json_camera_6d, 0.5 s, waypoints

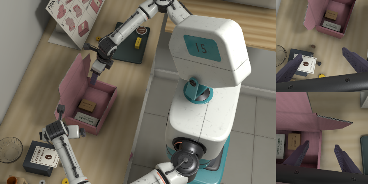R -190 -79 1771, -25 42 87, 44 -75 49, 81. L -289 176 1510, -6 18 98, 99 -9 8, 128. Base. Camera 2399, 2 -53 -85
{"right": {"position": [-0.190, -0.079, 1.771], "rotation": [-0.863, -0.504, -0.005, 0.437, -0.753, 0.492], "gripper": 0.081}, "left": {"position": [-0.289, 0.176, 1.510], "rotation": [-0.101, -0.980, 0.170, 0.993, -0.088, 0.080], "gripper": 0.128}, "base": [0.000, 0.000, 0.000]}

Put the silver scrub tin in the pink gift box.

{"right": {"position": [-0.087, -0.212, 1.875], "rotation": [-0.803, -0.592, 0.063, 0.551, -0.699, 0.457], "gripper": 0.081}, "left": {"position": [-0.289, 0.176, 1.510], "rotation": [-0.101, -0.980, 0.171, 0.993, -0.088, 0.081], "gripper": 0.128}, "base": [0.000, 0.000, 0.000]}
